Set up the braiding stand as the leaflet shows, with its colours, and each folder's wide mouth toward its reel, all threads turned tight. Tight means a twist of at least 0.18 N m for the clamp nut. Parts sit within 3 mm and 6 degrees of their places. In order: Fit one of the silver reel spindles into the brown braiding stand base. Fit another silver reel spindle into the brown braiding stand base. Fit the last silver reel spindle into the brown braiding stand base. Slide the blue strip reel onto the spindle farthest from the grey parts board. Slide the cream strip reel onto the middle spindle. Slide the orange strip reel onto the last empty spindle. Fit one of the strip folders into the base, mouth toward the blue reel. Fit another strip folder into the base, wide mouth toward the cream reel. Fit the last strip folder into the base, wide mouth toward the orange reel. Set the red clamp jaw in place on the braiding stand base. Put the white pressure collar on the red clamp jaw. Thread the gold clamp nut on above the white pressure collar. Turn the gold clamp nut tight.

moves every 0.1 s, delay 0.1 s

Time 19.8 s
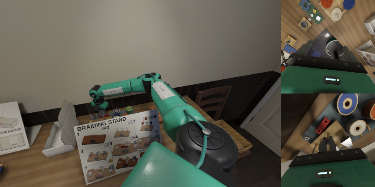C535 R428656395499600500596501472009e517576377 L337581244500600500560500580110e366539156 E447535

R501486499
R501482499
R501480500
R501481500
R500488499
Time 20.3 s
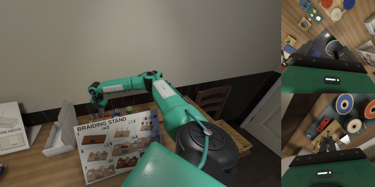C535 R428649395499600500596501472009e519573378 L337581244500600500560500580110e366539156 E447535

R500495499
R501499499
hold
R503498500
R513494502
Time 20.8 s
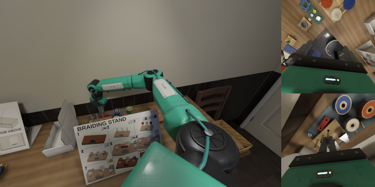C535 R428646395499600500596501472009e519572378 L337581244500600500560500580110e367539156 E447535

R526490506500501500500e520492503
R538489510
R546489512500501500500
R550490513
R550490514500502499500
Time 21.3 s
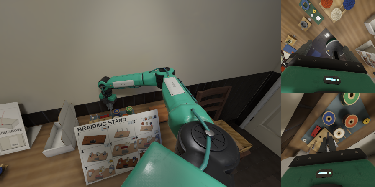C535 R446643400499600500595501470009e534569379 L337582244500600500560500580110e366540156 E447535

R550491514
R551491514500501500500
R552491513500501500500
R552491513
R551491513499502500500
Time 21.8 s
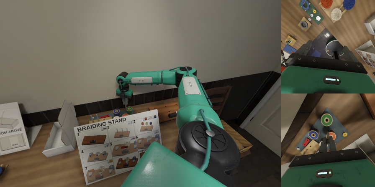C535 R474638408499600501595501468009e559567376 L336582245500600500560500580110e366540156 E447535

R550491514
R550492514500501499500
R551493513500501499500
R552496513
R552499513500501500500
